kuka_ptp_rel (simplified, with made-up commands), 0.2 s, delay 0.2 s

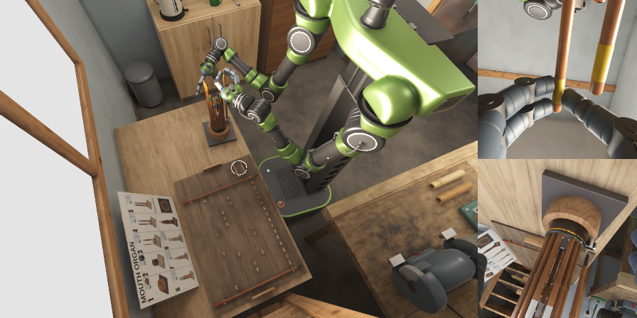R joints 49 10 108 74 -98 153, 464 -378 936, 18 66 -73, -90 -18 -39, 126, tips 0 -75 146, 12 74 147, -12 74 147. L joints -44 9 131 7 -51 -94, 408 -241 1184, 2 -100 0, 100 2 0, 4, tips 0 11 145, 12 -10 147, -12 -10 146. Torso joints 567. Base. Camera 559 502 1911, -12 -43 -90, -96 28 0

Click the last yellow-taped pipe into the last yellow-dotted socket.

L: PTP_REL {A1 0.78, A2 0.51, A3 -0.67, A4 1.00, A5 0.09, A6 -0.65}
L: GRIP(0.0)
